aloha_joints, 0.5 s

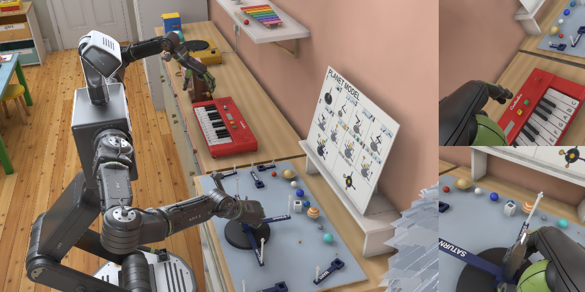R joints 64 92 -82 119 81 -31 36, 413 -326 849, 1 39 -92, 100 2 2, 22, tips 15 27 125, 24 65 125, 6 64 125, -10 43 56, -22 42 51. L joints 106 85 -82 124 95 -74 16, 391 310 1025, 0 0 -100, -90 43 0, 96, tips 15 12 123, 24 -105 124, 6 -106 125, -10 -40 66, -22 -39 60. Torso joints 344. Base. Camera 137 -1320 1802, 17 82 -54, 97 -23 -5
[1.854, 1.484, -1.425, 2.156, 1.662, -1.286, 0.271, 1.00, 0.015, 0.012, 0.123, 0.024, -0.105, 0.124, 0.006, -0.106, 0.125, -0.010, -0.040, 0.066, -0.022, -0.039, 0.060, 1.123, 1.597, -1.423, 2.081, 1.413, -0.542, 0.625, 0.23, 0.015, 0.027, 0.125, 0.024, 0.065, 0.125, 0.006, 0.064, 0.125, -0.010, 0.043, 0.056, -0.022, 0.042, 0.051, 0.344, 0.000, 0.000, 0.000]

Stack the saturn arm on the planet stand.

[1.854, 1.484, -1.425, 2.155, 1.663, -1.287, 0.271, 1.00, 0.015, 0.012, 0.123, 0.023, -0.106, 0.124, 0.006, -0.106, 0.125, -0.010, -0.040, 0.066, -0.021, -0.039, 0.060, 1.120, 1.594, -1.427, 2.081, 1.409, -0.543, 0.628, 0.47, 0.016, 0.016, 0.124, 0.024, 0.078, 0.125, 0.006, 0.078, 0.125, -0.010, 0.041, 0.059, -0.022, 0.040, 0.054, 0.344, 0.000, 0.000, 0.000]
